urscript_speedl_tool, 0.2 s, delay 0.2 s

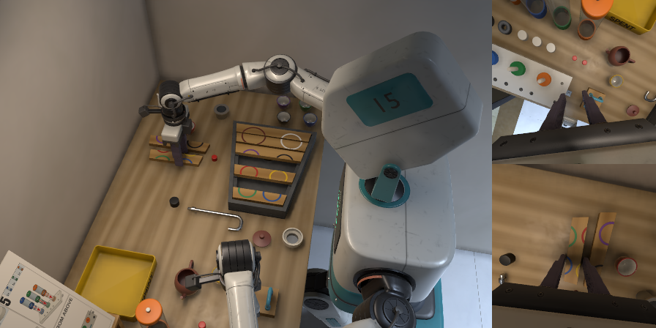R -209 1137 952, 0 100 0, 17 0 98, 44. L -22 1022 401, 0 100 0, -34 0 94, 41. Base. Camera 1159, 0 78 63, 100 1 0

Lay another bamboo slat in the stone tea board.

speedl(in_tool([0.000, 0.000, -0.020, 0.00, 0.00, 0.00]), a=5) # right
rq_move(205) # right
speedl(in_tool([0.000, 0.000, 0.000, 0.00, 0.00, 0.00]), a=5) # left
rq_move(173) # left
set_base([0.000, 0.000, 0.00])
